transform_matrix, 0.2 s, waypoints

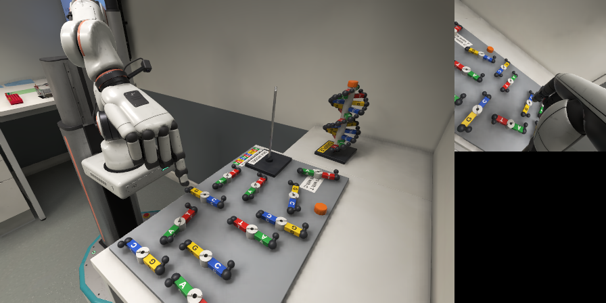R 517 -150 1078, 0 0 -100, 100 0 0, 97, tips 21 -16 175, 22 143 178, 9 62 106, -14 57 94, -30 55 85. Base. Camera 916 -426 1373, -52 70 -48, 80 59 -1
matrix: 0.000 1.000 0.000 0.517 1.000 0.000 0.000 -0.150 0.000 0.000 -1.000 1.078; gripper: 0.097; thumb: 0.021 -0.016 0.175; index: 0.022 0.143 0.178; middle: 0.009 0.062 0.106; ring: -0.014 0.057 0.094; little: -0.030 0.055 0.085
base: 0.000 0.000 0.000

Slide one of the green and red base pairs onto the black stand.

matrix: 0.000 1.000 0.000 0.519 1.000 0.000 0.000 -0.150 0.000 0.000 -1.000 1.077; thumb: 0.021 -0.015 0.175; index: 0.022 0.148 0.176; little: -0.029 0.055 0.085
base: 0.048 0.014 -0.001
